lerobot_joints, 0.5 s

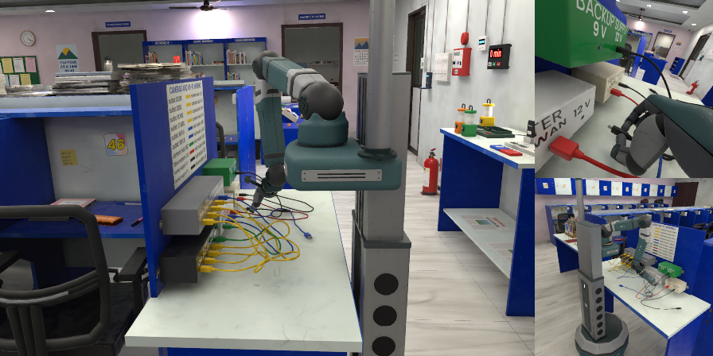R joints 61 66 128 -62 38, 299 -370 31, 46 -7 -88, -2 -100 6, 1, tips 19 34 106, 19 57 108, 7 45 63. Torso joints 768. Base. Camera 118 1177 546, 7 -97 -24, -100 -7 -3
{"j1.pos": 61.4, "j2.pos": 66.3, "j3.pos": 127.7, "j4.pos": -62.1, "j5.pos": 38.5, "grip.pos": 2, "thumb_x.pos": 18.9, "thumb_y.pos": 34.3, "thumb_z.pos": 105.8, "index_x.pos": 18.5, "index_y.pos": 56.8, "index_z.pos": 108.0, "middle_x.pos": 6.6, "middle_y.pos": 44.7, "middle_z.pos": 62.6, "t1.pos": 768.0, "forward.pos": 0.0, "left.pos": 0.0, "turn_left.pos": 0.0}

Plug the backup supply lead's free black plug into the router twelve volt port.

{"j1.pos": 57.0, "j2.pos": 64.3, "j3.pos": 126.4, "j4.pos": -57.8, "j5.pos": 39.5, "grip.pos": 0, "thumb_x.pos": 20.1, "thumb_y.pos": 39.0, "thumb_z.pos": 104.1, "index_x.pos": 19.5, "index_y.pos": 51.6, "index_z.pos": 105.2, "middle_x.pos": 6.6, "middle_y.pos": 44.5, "middle_z.pos": 63.0, "t1.pos": 768.0, "forward.pos": -0.2, "left.pos": 0.0, "turn_left.pos": 0.0}
